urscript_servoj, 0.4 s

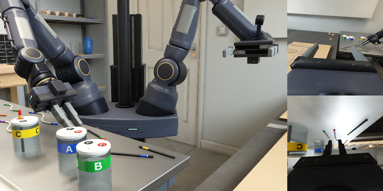R joints 16 30 25 114 36 16 -93, 498 -51 871, 39 65 -66, -86 51 0, 20. L joints 67 -2 -5 117 73 90 44, 340 410 1042, 87 -47 -10, -48 -88 -4, 110. Torso joints 408. Camera 1102 178 1067, -98 -8 -19, -8 100 0
servoj([0.2739, 0.5252, 0.4318, 1.9863, 0.6227, 0.2746, -1.6215]) # right
rq_move(209) # right
servoj([1.1644, -0.0368, -0.0896, 2.0369, 1.2813, 1.5706, 0.7697]) # left
rq_move(0) # left
set_torso([0.408])

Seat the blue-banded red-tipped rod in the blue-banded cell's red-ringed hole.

servoj([0.2857, 0.5362, 0.4417, 1.9904, 0.6239, 0.2639, -1.6318]) # right
